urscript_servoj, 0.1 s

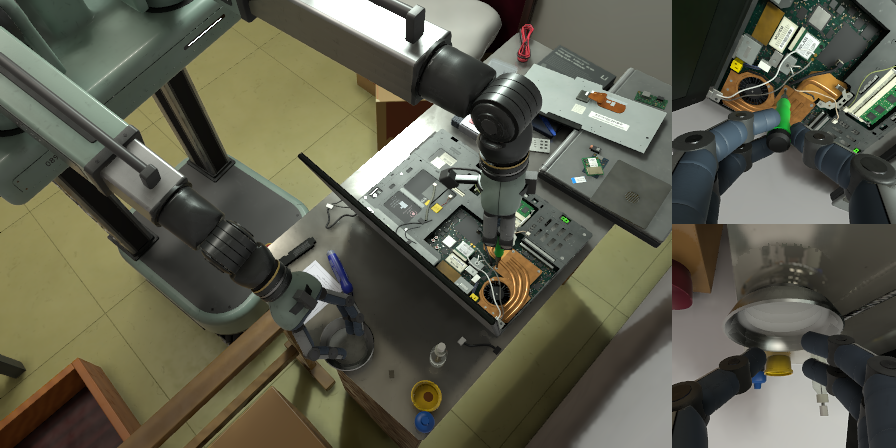R joints -3 70 70 9 -25 -102, 681 -124 45, 70 10 -71, -15 99 -1, 26, tips 0 -22 146, 12 21 146, -12 21 147. L joints -3 90 274 0 -78 -66, 791 135 140, 19 -1 -98, -36 93 -8, 6, tips 0 12 145, 12 -11 146, -12 -13 146. Torso joints 636. Camera 864 -259 828, -36 32 -87, 78 62 -10
servoj([-0.0482, 1.2205, 0.070, 0.1537, -0.4395, -1.7859]) # right
rq_move(202) # right
set_thumb([0.000, -0.022, 0.146]) # right
set_index([0.012, 0.021, 0.146]) # right
set_middle([-0.012, 0.021, 0.147]) # right
servoj([-0.0471, 1.5627, 0.274, -0.0018, -1.3670, -1.1496]) # left
rq_move(242) # left
set_thumb([0.000, 0.012, 0.145]) # left
set_index([0.012, -0.011, 0.146]) # left
set_middle([-0.012, -0.013, 0.146]) # left
set_torso([0.636])

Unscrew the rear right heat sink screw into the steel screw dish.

servoj([-0.0518, 1.5612, 0.272, -0.0027, -1.3653, -1.8290]) # left
rq_move(255) # left
set_thumb([0.000, -0.003, 0.138]) # left
set_index([0.012, 0.000, 0.141]) # left
set_middle([-0.012, 0.001, 0.141]) # left
